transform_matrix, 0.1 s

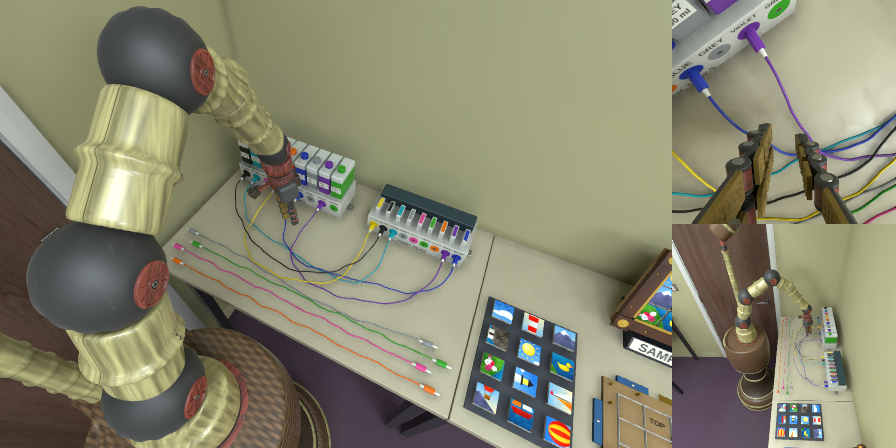R 562 123 918, 7 -4 -100, -52 -85 0, 24. Base. Camera 60 -253 1708, 54 25 -80, 44 -90 2
matrix: 0.849 -0.524 0.075 0.562 -0.522 -0.852 -0.041 0.123 0.085 -0.005 -0.996 0.918; gripper: 0.024
base: 0.000 0.000 0.000

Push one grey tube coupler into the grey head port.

matrix: 0.795 -0.603 0.069 0.547 -0.600 -0.798 -0.057 0.073 0.089 0.004 -0.996 0.919
